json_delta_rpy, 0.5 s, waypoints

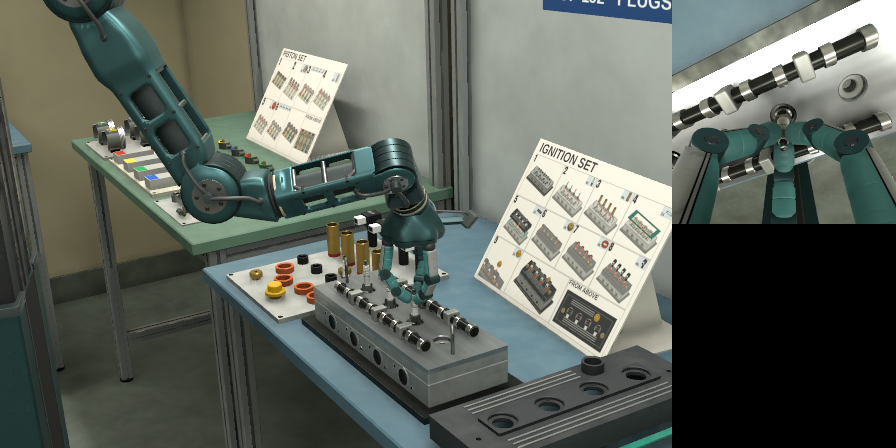R 524 -50 114, -1 0 -100, -60 -80 1, 5, tips 0 -11 150, 9 5 150, -10 6 150. Base. Camera 180 -1392 715, 16 93 -33, 98 -18 -6

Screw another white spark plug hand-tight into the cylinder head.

{"arm": {"position": {"x": -0.3, "y": 0.3, "z": 0.8}, "rotation": {"roll": 0.2, "pitch": -0.4, "yaw": -46.0}, "grip": 0.00, "thumb": {"thumb_x": 0.0, "thumb_y": 0.5, "thumb_z": -0.5}, "index": {"index_x": -1.0, "index_y": -1.0, "index_z": -1.0}, "middle": {"middle_x": 1.1, "middle_y": -1.1, "middle_z": -1.0}}}
